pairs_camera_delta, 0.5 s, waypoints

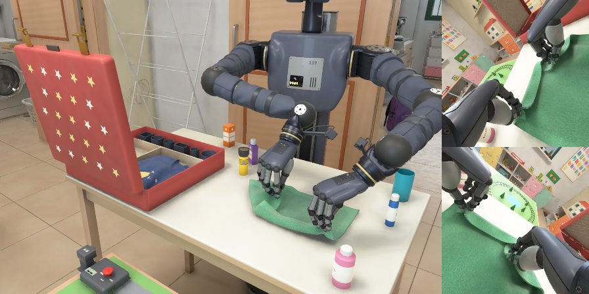R 151 121 966, -5 94 34, -70 21 -68, 0, tips 14 40 125, 22 53 126, 2 50 126, -12 47 122, -27 49 109. L 235 172 835, -14 92 37, 99 10 13, 0, tips 14 -39 125, 21 -52 126, 7 -53 126, -13 -47 121, -28 -49 110. Base. Camera 533, 0 -92 -38

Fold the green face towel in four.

R: position x=-23 y=-59 z=+0 rotation rx=-0.1 ry=-17.6 rz=-7.2 thumb thumb_x=+6 thumb_y=+40 thumb_z=-23 index index_x=-4 index_y=-22 index_z=-11 middle middle_x=+3 middle_y=-12 middle_z=-7 ring ring_x=+0 ring_y=+1 ring_z=+0 little little_x=+0 little_y=+1 little_z=+0 | L: position x=+20 y=-50 z=+3 rotation rx=+0.0 ry=+0.2 rz=-0.5 thumb thumb_x=+7 thumb_y=-40 thumb_z=-22 index index_x=-2 index_y=+24 index_z=-12 middle middle_x=-2 middle_y=+13 middle_z=-7 ring ring_x=+0 ring_y=+0 ring_z=+0 little little_x=+0 little_y=+0 little_z=+0
